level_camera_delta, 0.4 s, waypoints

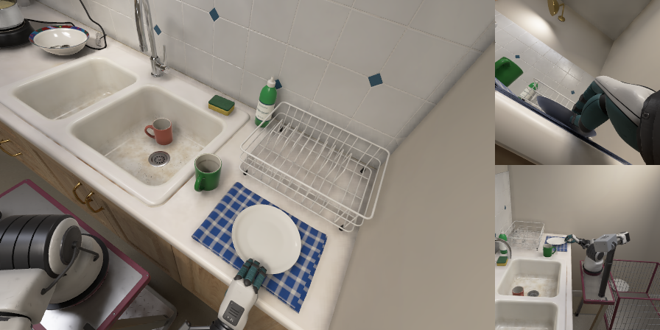R 98 613 190, 44 35 82, 17 -94 31, 0, tips 16 35 123, 21 47 124, 5 46 125, -13 47 122. Camera 823, 11 76 64, 99 -14 0

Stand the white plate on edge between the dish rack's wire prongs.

R500470500512500494500t505539478i497476486m500488492r501494497
